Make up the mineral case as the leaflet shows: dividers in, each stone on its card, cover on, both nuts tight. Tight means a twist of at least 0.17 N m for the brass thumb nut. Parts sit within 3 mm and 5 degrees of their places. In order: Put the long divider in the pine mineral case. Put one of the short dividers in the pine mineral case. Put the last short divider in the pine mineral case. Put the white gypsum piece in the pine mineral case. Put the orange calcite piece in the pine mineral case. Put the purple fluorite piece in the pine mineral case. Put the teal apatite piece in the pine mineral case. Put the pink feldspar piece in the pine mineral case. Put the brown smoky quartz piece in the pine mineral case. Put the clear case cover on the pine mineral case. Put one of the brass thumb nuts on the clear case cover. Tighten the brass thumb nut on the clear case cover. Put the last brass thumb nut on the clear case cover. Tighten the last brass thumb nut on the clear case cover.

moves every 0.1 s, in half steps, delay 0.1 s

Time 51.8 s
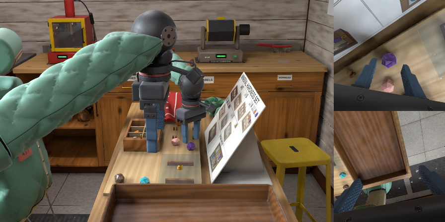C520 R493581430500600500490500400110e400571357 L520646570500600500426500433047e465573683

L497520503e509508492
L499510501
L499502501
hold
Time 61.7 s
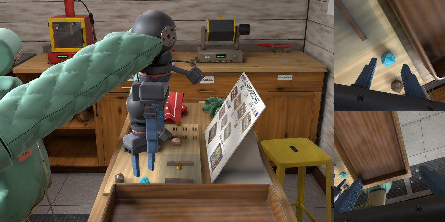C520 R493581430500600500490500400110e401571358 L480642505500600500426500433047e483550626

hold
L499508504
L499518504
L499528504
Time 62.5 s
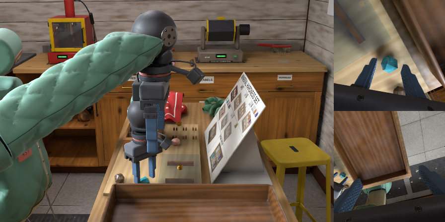C520 R493581430500600500490500400110e401571358 L480650506500600500426500433047e485553625

L497504503
hold
L499498501500500500460
L499496501500500500460
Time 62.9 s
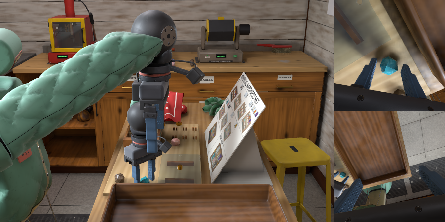C520 R493581430500600500490500400110e401571358 L480651506500600500426500433047e485554625

L499496501500500500460
hold
L497498503
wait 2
L499498501500500500463
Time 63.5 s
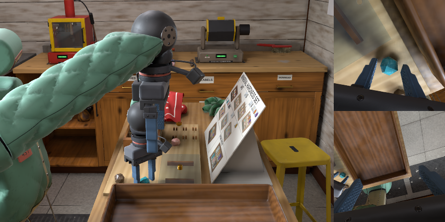C520 R493581430500600500490500400110e401571358 L480651506500600500426500433032e485554625

hold
hold
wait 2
L499480501
L499462501
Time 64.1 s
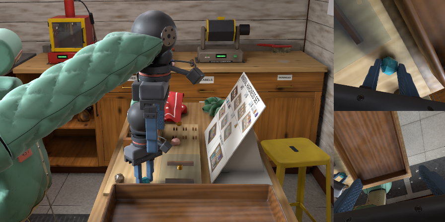C520 R493581430500600500490500400110e401571358 L480650506500600500426500433031e485554625

L497438503e488480505
L498422506
L499422526
L499438550
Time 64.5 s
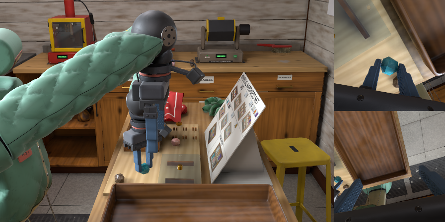C520 R493581430500600500490500400110e401571358 L480635508500600500426500433031e480548630

L502460579e475498577
L502482600e471510592
L499496612e469522601
L499498609e466528598
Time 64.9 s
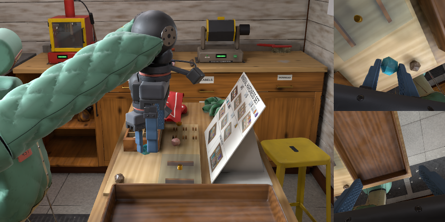C520 R493581430500600500490500400110e401571358 L480631527500600500426500433031e473549651

L501498610e461530601
L499498609e456534600
L499498609e452538599
L501498610e448542598
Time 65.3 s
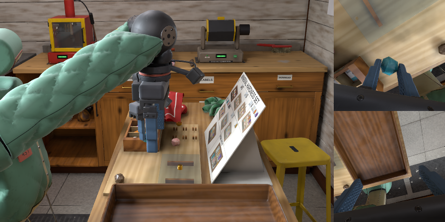C520 R493581430500600500490500400110e400572358 L481631551500600500426500433031e462556675

L501498610e443544594
L500498605e441546590
L500506591e449544572
L501514571e463538550
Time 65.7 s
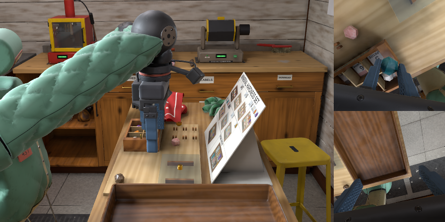C520 R493581430500600500490500400110e400572357 L481632575500600500426499433031e448565695

L501522541
L500528518
L499518507
L497504503
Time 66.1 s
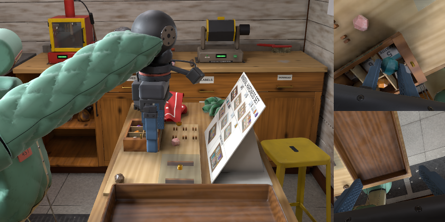C520 R493581430500600500490500400110e400572358 L481637579499600500426500433031e445570699

hold
hold
L499506501
L499518501
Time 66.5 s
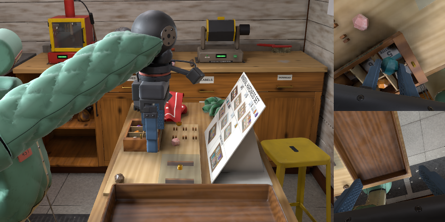C520 R493581430500600500490500400110e400572358 L481637579500600500426500433031e445570699

L499524501
L499526501
L497528503
L497530503e511508497
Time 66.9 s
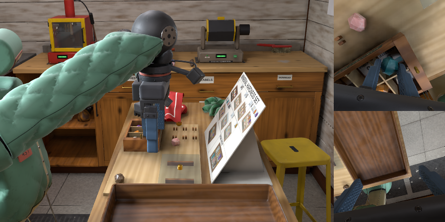C520 R493581430500600500490500400110e400572358 L481644579500600500426500433031e447573699

L497526500
L497520500
L499512501
hold
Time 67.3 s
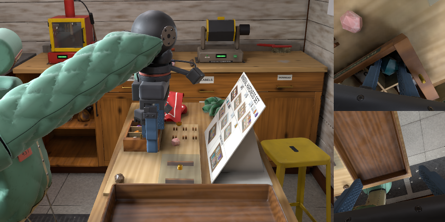C520 R493581430500600500490500400110e400572357 L481649579500600500426500433031e448574699

hold
hold
L496498502499500499510
L497498500499500499504
L499498501
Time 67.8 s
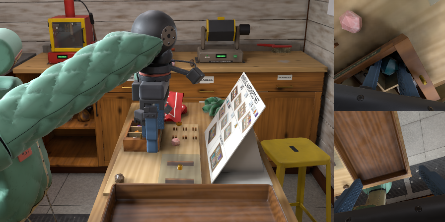C520 R493581430500600500490500400110e400572357 L481649579500600500426500433031e447574700

hold
hold
hold
hold
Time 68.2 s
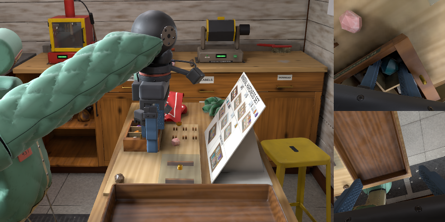C520 R493581430500600500490500400110e400572357 L481649579500600500426500433035e447574700

hold
L499480501
L499460501
L497438500e493478496
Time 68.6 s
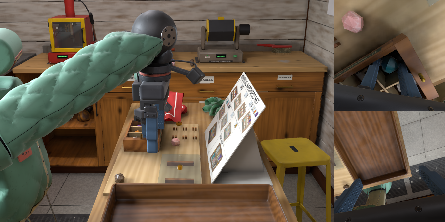C520 R493581430500600500490500400110e400572357 L481645579500600500426500433035e446573700

L503424500e491470492
L533432502501508501500e503476487
L564454503500516500500e517488481
L584482505500520500500
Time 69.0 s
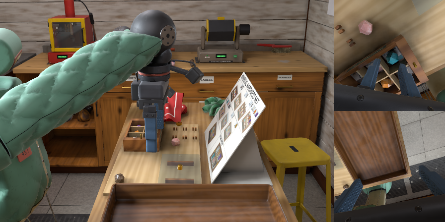C520 R493581430500600500490500400110e400572357 L488631579500600500422500437035e446568698

L588502506500520500512
L568526505501516499500
L547540504501512499500
L524542503e523516489
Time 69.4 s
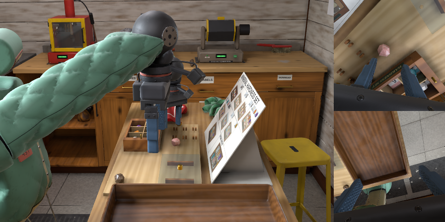C520 R493581430500600500490500400110e400572357 L504636580499600500415500447047e452572695

L509536502499502499500e515512492
L500520500
hold
hold
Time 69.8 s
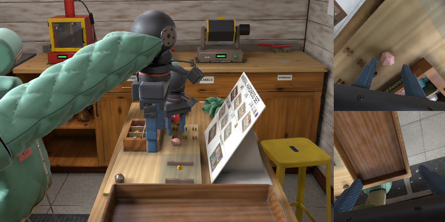C520 R493581430500600500490500400110e400572357 L505641580500600500414500448047e453573694

hold
L499508504
L499518507
L499528507
L500532506
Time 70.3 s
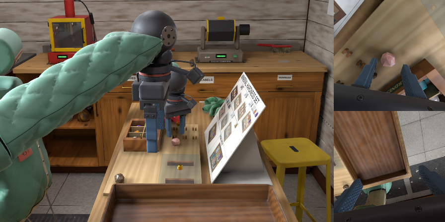C520 R493581430500600500490500400110e400572357 L506644581500600500414500448047e453575695

L499528504
L497520503
L497510500
L499504501
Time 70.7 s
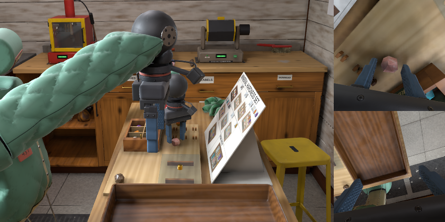C520 R493581430500600500490500400110e400572357 L506650581500600500414500448047e454578695

hold
L499498501
L497496500500500500460
L497496500500500500460
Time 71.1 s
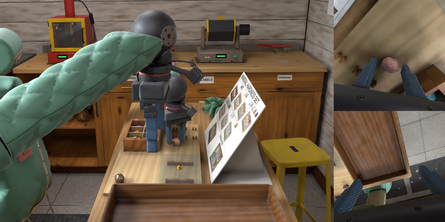C520 R493581430500600500490500400110e400572357 L506651581500600500414500448047e454578695

L499498501500500500460
L499498501500500500467
hold
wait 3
L499482501e504490493
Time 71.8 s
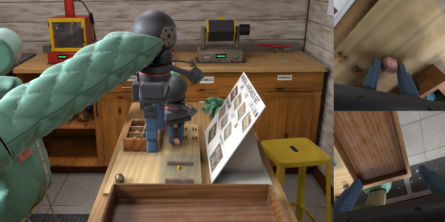C520 R493581430500600500490500400110e400572357 L506651581500600500414500448031e454578695

L499462501e498480493
L497438500
L495422503
L475424513500494500500
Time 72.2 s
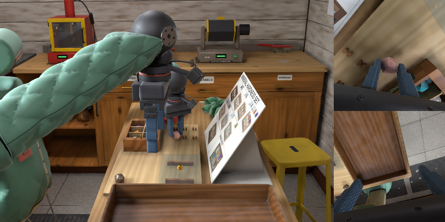C520 R493581430500600500490500400110e400572357 L505639581500600500414500448031e452573695

L452436527500486500500
L429464541500480500500e451498537
L414486549500478500500e440508546
L420504544500484500500
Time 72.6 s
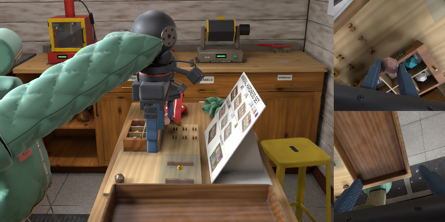C520 R493581430500600500490500400110e400572357 L492631589501600500422500437031e440572704

L434516535501488501500
L462526522500492503500
L482530511
L492518503
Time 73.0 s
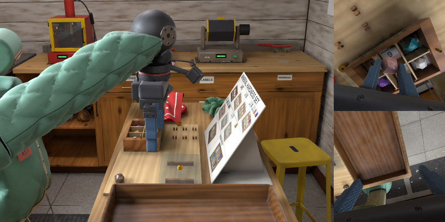C520 R493581430500600500490500400110e400572357 L482636594500600500426500433031e434578710

L494504500
hold
hold
hold
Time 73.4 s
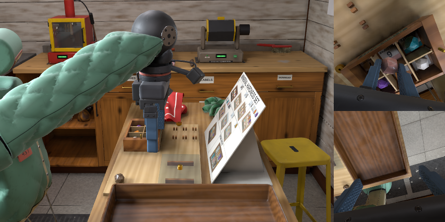C520 R493581430500600500490500400110e400572357 L482637594500600500426500433031e433579711

hold
L500498500
hold
hold
L497498500
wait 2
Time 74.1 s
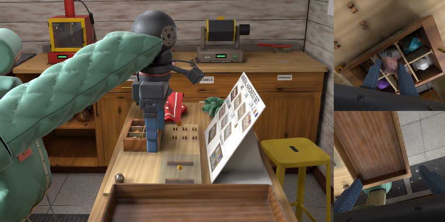C520 R493581430500600500490500400110e400572357 L482637594500600500426500433031e434579710

L497508500
L497518500
L499524501
L499526501e510504495
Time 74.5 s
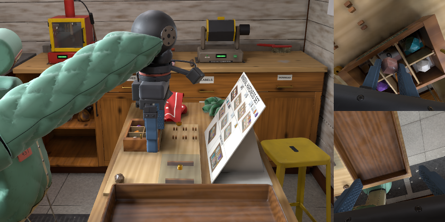C520 R493581430500600500490500400110e400572357 L482640594500600500426500433031e434580711

L497526500
L497526500
L497528500
L497524500
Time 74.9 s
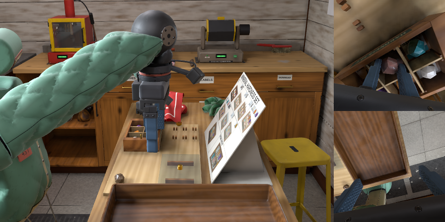C520 R493581430500600500490500400110e400572357 L482647594500600500426500433031e435582711

L499512501
hold
hold
L499498499501500499510
L499498499501500499504
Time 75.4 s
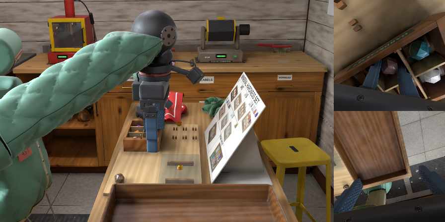C520 R493581430500600500490500400110e400572357 L482649594500600500426500433031e436582711

L497498500500500500500
hold
hold
hold
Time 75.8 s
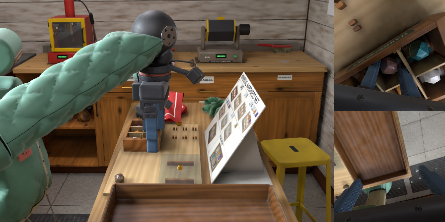C520 R493581430500600500490500400110e400572357 L482649594500600500426500433035e436582711

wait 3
L499480501
L499458501
L500434500e496474496
L497424495e499464489
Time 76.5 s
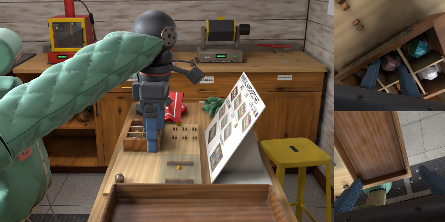C520 R493581430500600500490500400110e400572357 L482643594500600500426500433035e434580711

L488432465500498500500e521454470
L479454433500494500500e548448449
L476476406500492500500e568440427
L471492394500492500513e576440415
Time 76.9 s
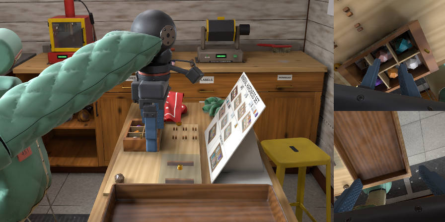C520 R493581430500600500490500400110e400572357 L479631584500600500428500431035e441568701

L468498389500490500500e578440406
L468498391500488500500e574444402
L467498390497488500500e570446394
L467498393497488500500e565452391
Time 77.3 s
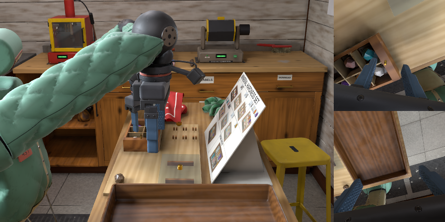C520 R493581430500600500490500400110e400572358 L473631560500600501434501425048e456555680

L468498391497488500500e561456386
L470498393497488500500e554460382
L468498391500490500500e552464378
L471498397500490500500e544470381
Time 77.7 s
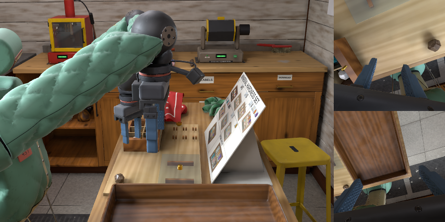C520 R493581430500600500490500400110e400571358 L466631536500600501441501419048e468544654

L473502407497492500500e535478395
L476508422497494500500e530486409
L481524443497496500500
L486538458
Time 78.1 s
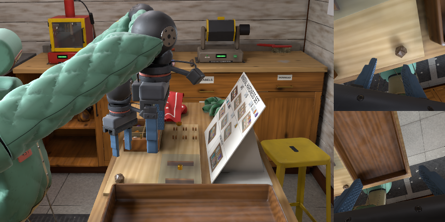C520 R493581430500600500490500400110e401571358 L461633516500600501445501416048e473539634

L493544475
L497538492
L497520500
hold
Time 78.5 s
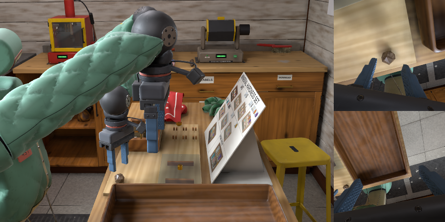C520 R493581430500600500490500400110e401571358 L460642511500600500446500416048e477542628

hold
hold
L499498501500498500500
L499498501
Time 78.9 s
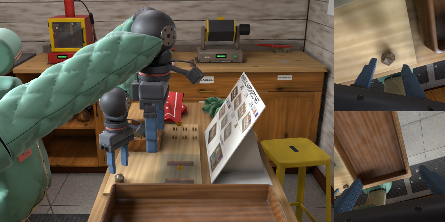C520 R493581430500600500490500400110e401571358 L460642511500600500446500416048e477542628

L497502503
L498512506e507506493
L498522506
L499530504
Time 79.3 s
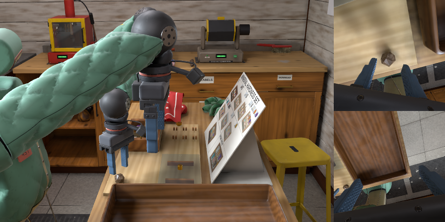C520 R493581430500600500490500400110e401571358 L460644512500600500446500416048e478542627

L499532504
L497524503
L497514503
L499506501
